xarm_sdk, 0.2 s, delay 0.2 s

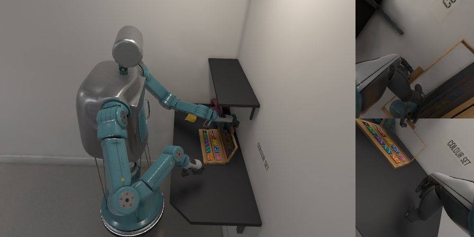R 402 -216 73, 0 0 -100, 97 25 0, 23, tips 16 21 106, 16 73 108, 6 44 74. L 635 74 127, 47 2 -88, -88 -5 -47, 23, tips 17 -20 107, 17 -73 108, 6 -44 74. Base. Camera 322 -902 961, 0 79 -61, 100 2 3
right.set_servo_cartesian([401.7, -216.3, 72.9, -179.8, -0.1, 104.8])
right.set_gripper_position(200)
right.move_thumb(16.2, 20.7, 106.2)
right.move_index(16.4, 73.2, 107.8)
right.move_middle(6.4, 43.5, 74.2)
left.set_servo_cartesian([634.6, 74.5, 127.1, -151.8, -0.2, -87.1])
left.set_gripper_position(202)
left.move_thumb(16.7, -20.4, 106.6)
left.move_index(17.0, -72.9, 107.6)
left.move_middle(5.7, -43.6, 74.3)
base.move(0.0, 0.0, 0.0)

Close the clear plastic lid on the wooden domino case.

right.set_servo_cartesian([401.8, -216.3, 72.8, -179.7, -0.1, 104.8])
right.set_gripper_position(202)
right.move_thumb(16.1, 20.5, 106.2)
right.move_index(15.9, 73.2, 107.7)
right.move_middle(6.4, 43.5, 74.3)
left.set_servo_cartesian([625.0, 74.3, 125.1, -152.1, -0.1, -86.9])
left.set_gripper_position(151)
left.move_thumb(16.7, -24.0, 105.6)
left.move_index(17.0, -69.4, 106.6)
left.move_middle(6.7, -43.7, 71.5)
